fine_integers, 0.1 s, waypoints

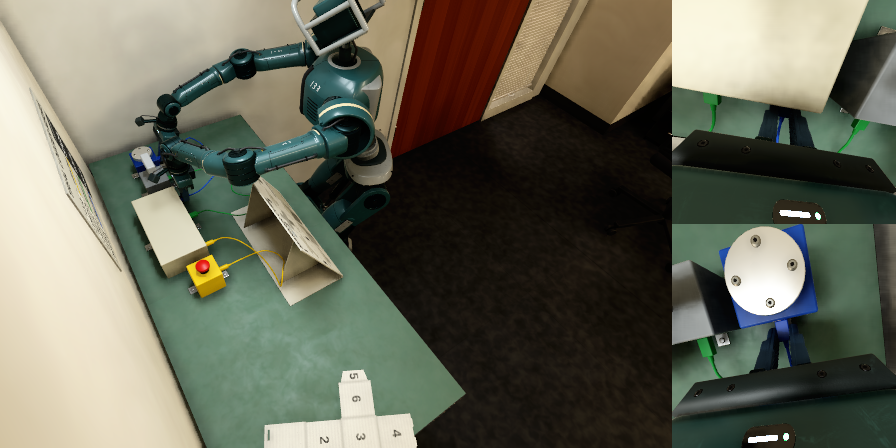R 679 -37 49, 34 17 -93, 45 -89 0, 16. L 574 165 47, 8 2 -100, 45 -89 2, 16. Base. Camera 217 1129 1089, -11 -61 -79, -99 11 6
67852,-3714,4941,-29163,-7008,-5692,1579,57386,16505,4684,-30502,-7278,-1243,1579,0,0,0

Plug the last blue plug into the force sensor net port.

67843,-3723,4942,-29057,-7046,-5542,3079,57375,16500,4683,-30455,-7301,-1169,3079,-8,19,3
